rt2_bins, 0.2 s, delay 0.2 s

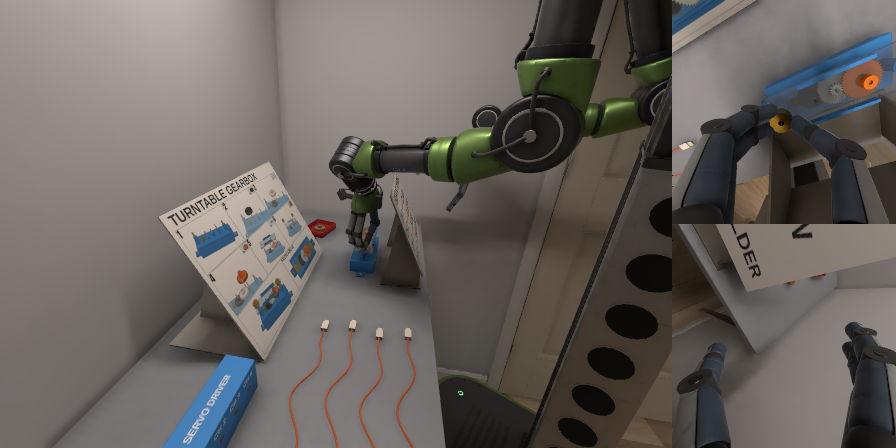R 356 -146 172, 68 19 -71, 68 18 71, 126, tips 0 -75 146, 12 74 147, -12 74 147. L 400 158 85, 1 1 -100, 1 -100 -1, 14, tips 0 15 144, 12 -15 145, -12 -16 146. Base. Camera -22 749 443, 61 -69 -39, -75 -66 1

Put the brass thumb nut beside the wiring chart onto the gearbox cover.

0 128 128 128 128 128 128 0 128 128 128 128 128 128 128 128 128 127 128 128 128 129 58 255 128 128 128 128 128 128 128 128 128 128 128 128
